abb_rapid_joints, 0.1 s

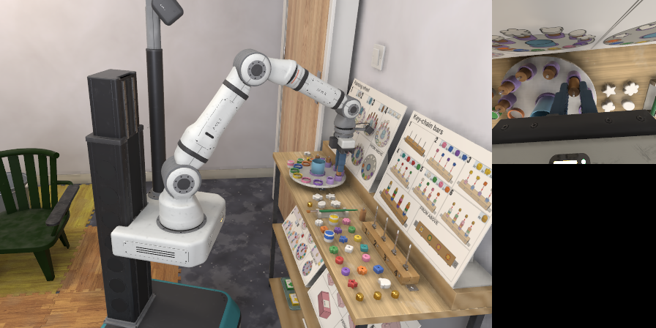R joints -28 27 89 0 62 10, 583 282 83, 0 0 -100, 30 -95 0, 17. Torso joints 290. Base. Camera 473 -1038 655, -16 90 -41, 98 18 2
MoveAbsJ [-27.7,27.0,89.4,0.4,62.0,9.8], vmax, fine, tool0;
g_MoveTo 17.1;
Set_torso [290.2];
Set_base [0.0,0.0,0.0];

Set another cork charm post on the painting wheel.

MoveAbsJ [-27.6,27.9,90.4,0.4,60.1,9.7], vmax, fine, tool0;
g_MoveTo 14.0;
Set_base [0.1,0.0,0.0];
